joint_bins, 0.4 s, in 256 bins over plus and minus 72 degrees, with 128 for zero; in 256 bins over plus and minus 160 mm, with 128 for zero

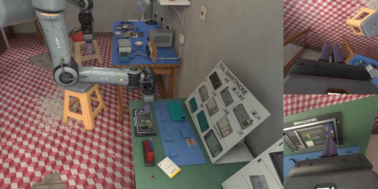R joints -4 -4 40 90 0 -85 9, 312 -475 25, 0 0 -100, 77 64 0, 0. L joints 74 18 -102 85 -72 -13 119, 455 70 166, -1 0 -100, 62 79 -1, 15. Torso joints 618. Base. Camera -405 -906 721, 68 44 -58, 56 -83 3

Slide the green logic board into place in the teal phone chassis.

127 126 139 132 123 127 121 6 128 128 128 128 128 128 128 40 128 128 128 128
